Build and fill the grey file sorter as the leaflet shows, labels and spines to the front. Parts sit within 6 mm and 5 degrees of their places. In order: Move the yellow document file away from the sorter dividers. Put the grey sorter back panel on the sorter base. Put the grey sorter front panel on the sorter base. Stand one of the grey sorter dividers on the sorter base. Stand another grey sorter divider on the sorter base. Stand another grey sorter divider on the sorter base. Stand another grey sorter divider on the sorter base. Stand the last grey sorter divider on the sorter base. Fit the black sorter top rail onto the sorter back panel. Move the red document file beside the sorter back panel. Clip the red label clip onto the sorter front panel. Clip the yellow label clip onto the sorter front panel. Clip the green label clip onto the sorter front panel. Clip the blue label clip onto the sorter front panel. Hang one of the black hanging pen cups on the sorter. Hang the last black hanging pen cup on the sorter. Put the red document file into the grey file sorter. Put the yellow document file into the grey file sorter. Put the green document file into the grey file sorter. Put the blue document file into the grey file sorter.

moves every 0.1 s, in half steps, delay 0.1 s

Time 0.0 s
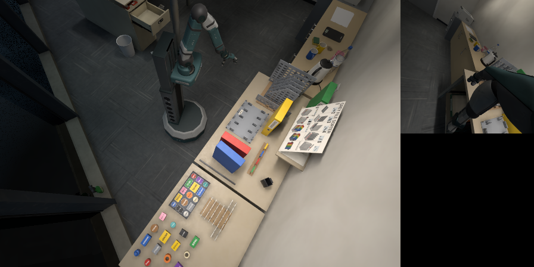C569 R569814539500600501594500533096t515488623i521606624m504606625e503685511

hold
Rt500499499i500502499
Rt500492497i500509496m500505498
Rt499485492i500518489m500514492
Rt501480487i500521486m500517489
Rt502482486i500516488m500515488
Rt499490491i500510491m500509492
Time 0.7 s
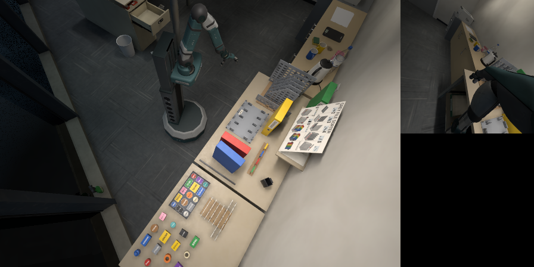C569 R569814539500600501594500533096t515478619i521617619m504615621e503685511

Rt499496495m500508493
Ri500502497
Rt499500499i501499500m500502499
Rt491508507i503495505m500496506
Rt493517512m500496506
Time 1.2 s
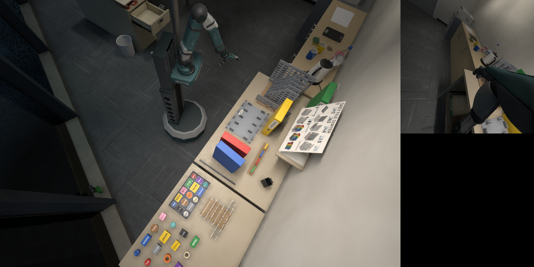C569 R569814539500600501594500533096t515464607i521630607m504630609e503685511

Rt493515511i501495505m500496506
Rt493518508i500496504m500495505
Rt494530508m500495505
Rt496531507i500500501m500497504
Rt500530505i500503499m500500502
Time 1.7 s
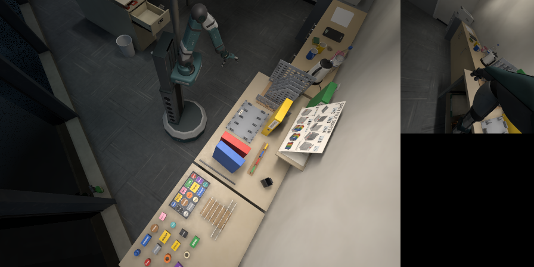C569 R569814539500600501594500533096t503489621i524623614m504623618e503685511

Ri500504498m500503501
Ri500504498m500504500
Ri500503498m500504499
Rm500505499
Rt501501500m500505499
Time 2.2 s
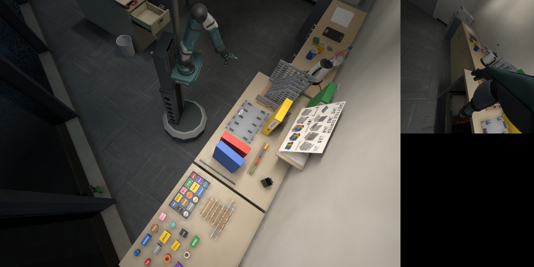C569 R569814539500600501594500533094t503519626i524629612m504626620e503685511

Rt501503500i501503498m500504499
R501496484499506506500m500503499
R505488460497516514500
R506484432496524522500i500500499
R506484410495532528500
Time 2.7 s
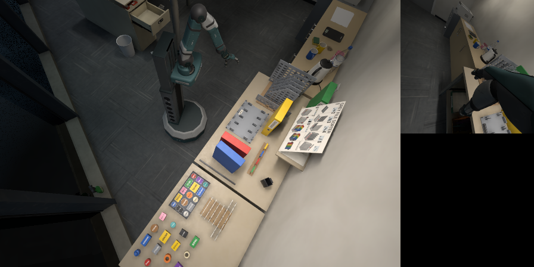C569 R569814537497600500595503530095t503521626i524629611m504632618e501684510

R507484396497536528500t500499500
R504484389497534526500t499498500i500503497
R499484386496530522500t499498500
R495484385497528518500
R490484386497526514500t500499500
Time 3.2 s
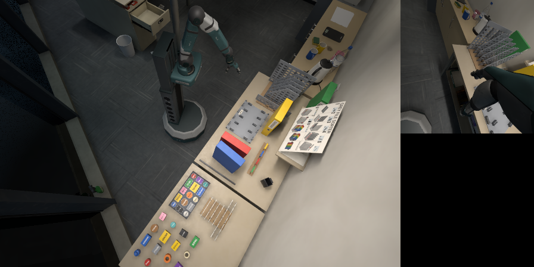C569 R569809513474597502597526501094t503520626i524626614m504633618e498683504

R488482386496524509500
R484480385497520506500t501500500
R481480385495518503500
R480482387495518503500
R480482387495518503500
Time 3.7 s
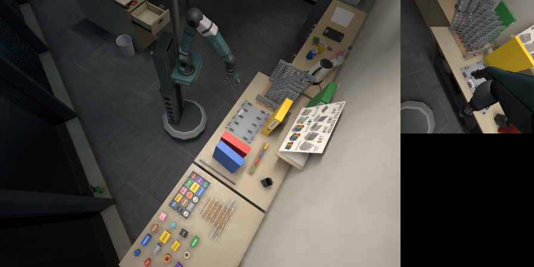C569 R565804483466594507591535478095t503520626i524627613m504633618e495683499

R480482387495520503500t499500500
R481480385497520504500
R480482387499520504500
R482484387499520506500
R482486385503520507500
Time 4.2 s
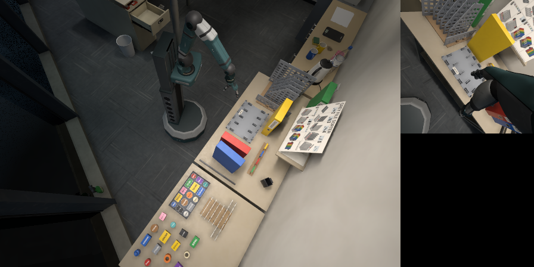C569 R561799456465593512584537461095t503520626i524627613m504633618e496683493

R484488385504520509500
R487492404505518507500
R492496431503512505500
R495500462502506502500
R497500485
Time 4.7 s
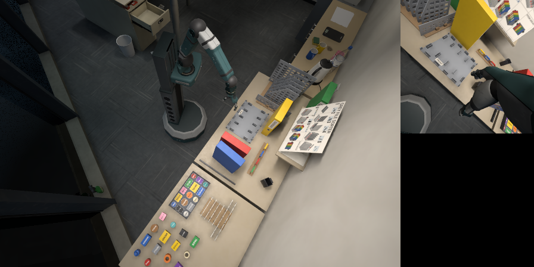C569 R558796432462590522574544449095t503520626i524627613m504633618e502687482

R497500495
hold
hold
R500496500
R500482500e500482500
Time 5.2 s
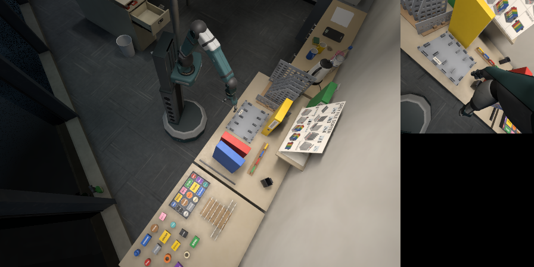C569 R558796430462590522574544448095t503520626i524627613m504633618e502687481

R500466500e502464498
R500462500e502460498
R500472500e502470498
hold
hold
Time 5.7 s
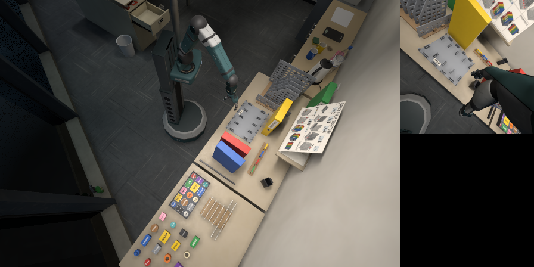C569 R558789430462590522574544449095t503520626i524627613m504633618e502680481

hold
hold
hold
B501500502
B503500509
B506500520
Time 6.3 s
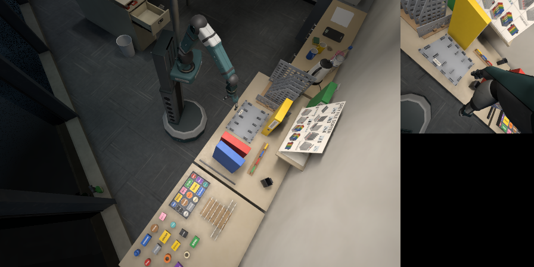C569 R558789430462590522574544449095t503520626i524627613m504633618e502679481

B509500532
B512500542
R502500502 B514501551
B517501558
B519501565
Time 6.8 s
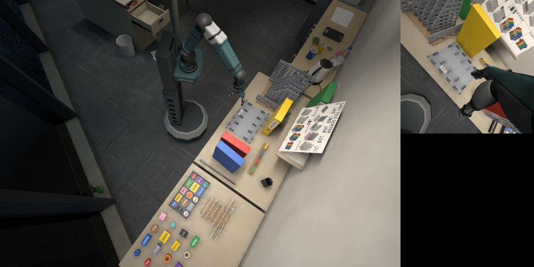C569 R572789441459590517579544458095t503520626i524627613m504633618e510679485

R502500500 B521501571
B522502576
B523502580
B524502581
B524502580
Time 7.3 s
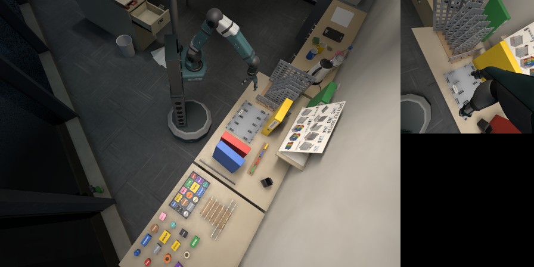C569 R597789470456590506588544481095t503520626i524627613m504633618e525679496

B524502579
Rt500499500 B523502576
B521502572
B519501567
B518501560
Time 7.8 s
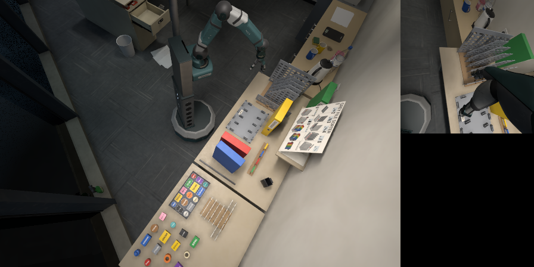C569 R614789508456590493590544507096t503519626i524627613m504633618e538679512

B516501553
R500500500 B513501545
B510501535
B507501524
R500500498 B504501513
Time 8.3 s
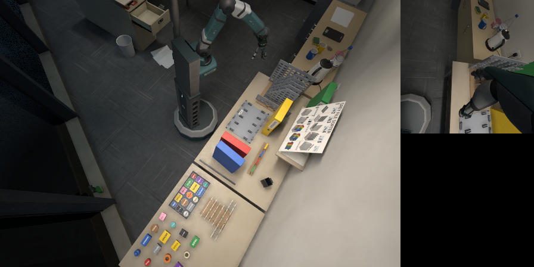C569 R619789534459590485587544523096t503519626i524627613m504633618e544679524

B502501502
B505500491
B510500477
R502500500 B517500464
B523500452
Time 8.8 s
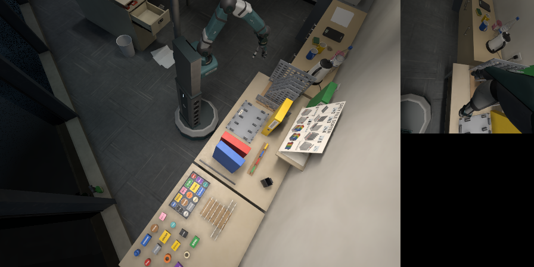C569 R621788535459590485587544523096t503519626i524627613m504633618e546679526

R502500498 B528499441
R502500498500502500500 B532498431
B535498425
R500502498 B537497421
B538497418
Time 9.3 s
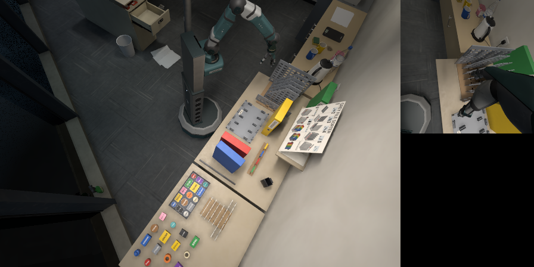C569 R637788517456590494590544503096t503519626i524627613m504633618e561679524

R500500498 B539497419
B538497421
B536497424
B533497431
B530498440
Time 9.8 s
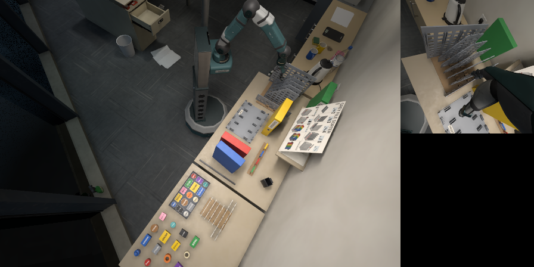C569 R649789490456590506588544480096t503519626i524628613m504633618e579679516

B525498450
R500500502 B520499461
B514499473
B507499486
R500498502500498500500
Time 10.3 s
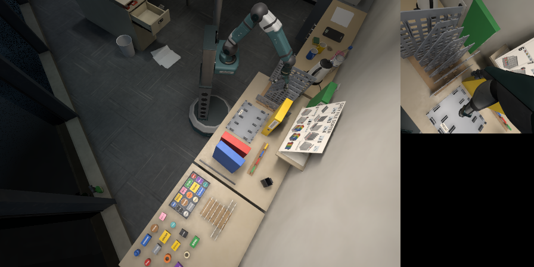C569 R654789468458590515582544463096t503519626i524628612m504633618e589679509

R498498502
hold
hold
hold
hold
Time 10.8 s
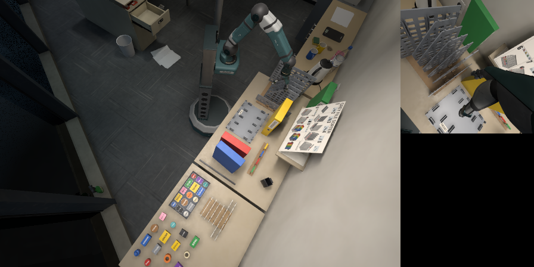C569 R653789468458590515582544463096t503519626i524628612m504633618e589679508

R501488482500504498500 B500500500
R503478460498508498500
R508474436500510500500
R511478419501510504500
R517480410505508507500
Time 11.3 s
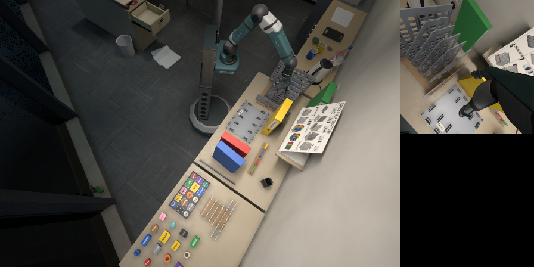C569 R654785460460590516580543459096t503519626i524628612m504633618e590680506

R517482408508506512500
R515484409510506512500
R513488407510506512500
R509492406510508510500
R506498410510508510500
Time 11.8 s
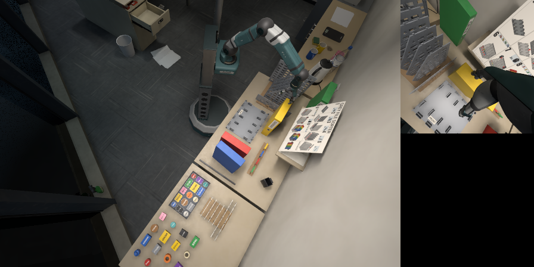C569 R658780437452584525573554457096t503519626i524628612m504633618e600690490

R502504431507508507500
R500508455504506503500
R500504480
R499502496500500500500
hold
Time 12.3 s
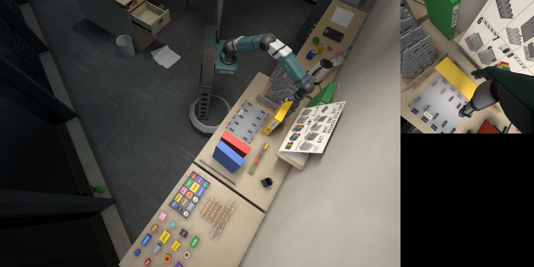C569 R659780421450580533567560456096t503519626i524628612m504633618e606702478

hold
R500512500500502500500t500498500i500503498
R500528500498504500500
R500546500i500502499
R500554500i500499501
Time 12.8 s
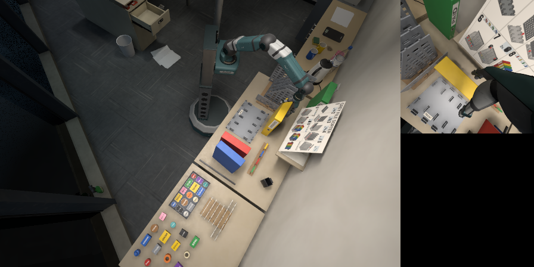C569 R658784421450580534566560455096t503518626i524630611m504633618e606703478

R498556500500500500500i500499501
R498552502
R497546504
R495538503t500499500
R493528505
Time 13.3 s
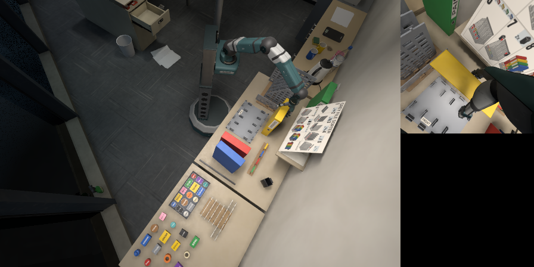C569 R658797421450580534566560455096t503517626i524630611m504633618e608706475

R493516503
hold
R500502502i500501499
R500500502i500503497
Ri501504497
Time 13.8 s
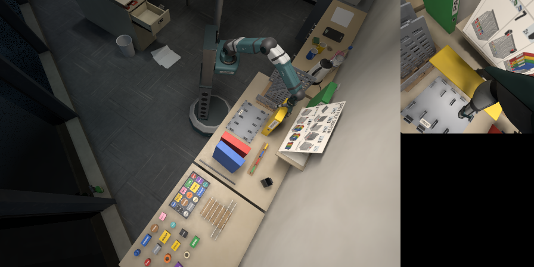C569 R657801422450580534566560455096t503516626i524630611m504633618e608707475

hold
hold
R500500500i501504497
Rt499494499i499500500
Rt500496499i499497502
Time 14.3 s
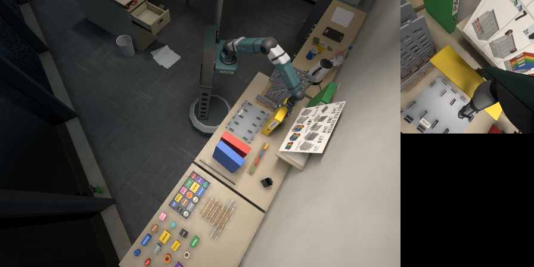C569 R657801422450580534566560455096t503516626i525633608m504633618e608706475

Rt499494499i499495504
Rt502515501
Rt503520500
Rt504524499
Rt505524497
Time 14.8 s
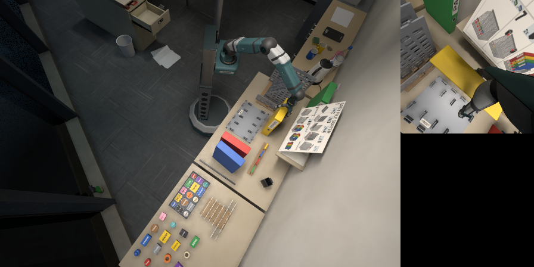C569 R657801422450580534566560455096t503517626i524629611m504633618e608706475

Rt505523495
Rt506522493
Rt504516494
Rt507515492
Rt509519489m501500500
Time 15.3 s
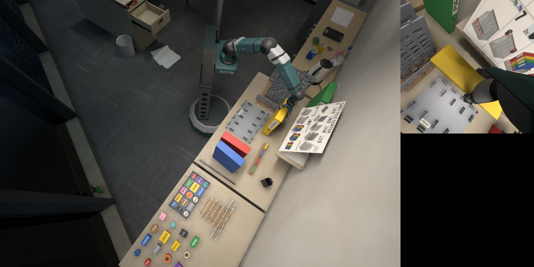C569 R657801422450580534566560455065t510551621i524630611m504634617e608706475

Rt508519490i500498502m501499501
Rt507518490i499495503
Rt506517491i499495504m500497502
Rt505517490m499496502
hold
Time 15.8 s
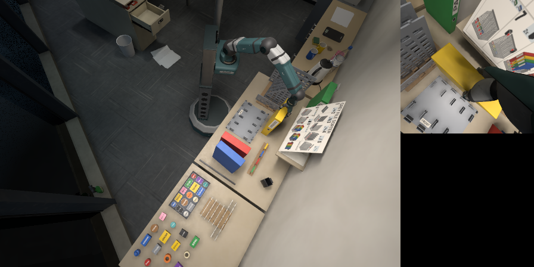C569 R657801422450580534566560455064t515554620i525631610m505634617e608706475

hold
hold
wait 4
R500492500
R500482500
R500476500
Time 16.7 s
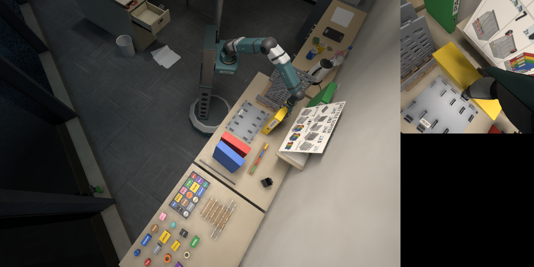C569 R657801422450580534566560455065t519553620i525633609m504633618e608706475

R500476500
R500482500
R502490498
hold
hold
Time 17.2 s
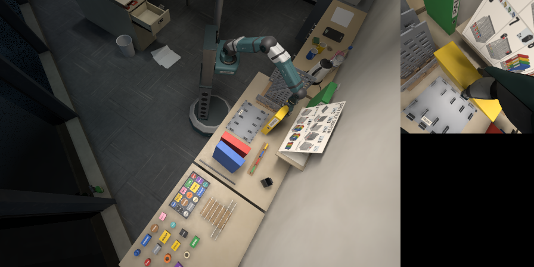C569 R657797422450580534566560455065t520553620i525633609m504633618e607705476

R500486502
R500476502
R498464502
R497456504
R497444506
